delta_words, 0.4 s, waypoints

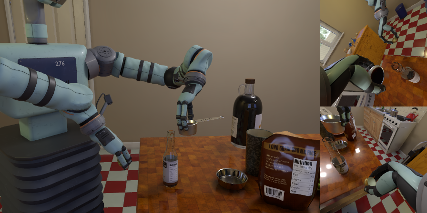R -102 301 594, 19 85 49, 65 27 -72, 21, tips 13 22 104, 19 56 105, 3 55 105. L 77 217 654, 8 100 -5, 44 1 90, 49, tips 12 -8 104, 18 -70 105, 3 -70 105. Camera 429, 0 25 97, 100 0 0

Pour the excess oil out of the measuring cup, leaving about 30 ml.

R right 0 close 15t502521493i499487496m500493498 L left 10 down 5 away 2 tipnear 1 cw 6 tipright 3 close 15t501483498i500512499m500507499
